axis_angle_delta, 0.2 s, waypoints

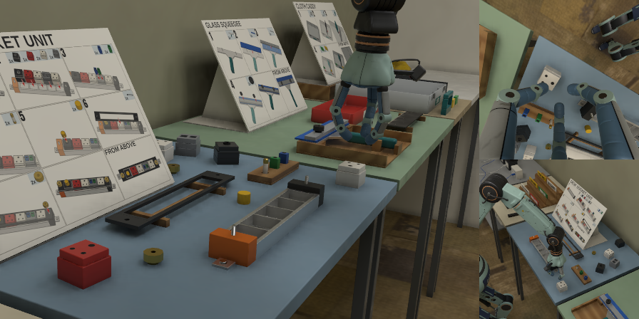R 450 -119 906, 3 -2 -100, -45 89 -3, 34, tips 0 -28 147, 20 12 147, -20 12 147. Base. Camera -304 718 1145, 77 -58 -26, -59 -81 6

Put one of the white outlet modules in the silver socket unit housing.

position: 0.2 0.3 -0.7; rotation: 0.48 0.87 0.14 1.5; gripper: 2.4; thumb: 0.0 0.5 0.0; index: -0.1 0.0 0.0; middle: 0.1 -0.1 0.0
base: 0.0 0.0 0.0
